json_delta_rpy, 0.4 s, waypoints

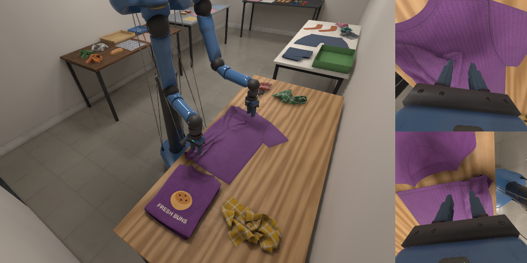R 401 -396 906, 0 0 -100, -99 11 0, 39. L 541 93 907, 7 1 -100, 83 -56 5, 37. Base. Camera 858 -1035 1798, -41 60 -68, 84 54 -4

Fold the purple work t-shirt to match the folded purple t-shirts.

{"right": {"position": {"x": 0.3, "y": -0.2, "z": -0.2}, "rotation": {"roll": 0.1, "pitch": 0.1, "yaw": 0.0}}, "left": {"position": {"x": 0.5, "y": 0.0, "z": 0.0}}, "base": {"forward": 25.3, "left": -25.5, "turn_left": 0.0}}
